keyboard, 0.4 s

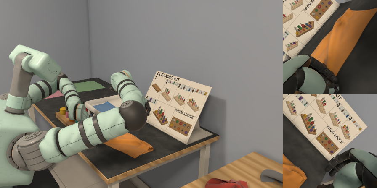R -3 475 1120, 0 100 0, 82 0 57, 28, tips 13 19 105, 18 59 106, 4 60 105. L -197 649 1207, 1 100 0, -82 1 -57, 1, tips 13 -33 104, 18 -47 105, 3 -46 105. Base. Camera 1461, 0 32 95, 100 0 0

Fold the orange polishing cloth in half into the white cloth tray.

R> a5 f24 s4 x18 thumb 0 4 0 index 0 -6 0 middle 0 -5 0 L> z3 thumb 0 1 1
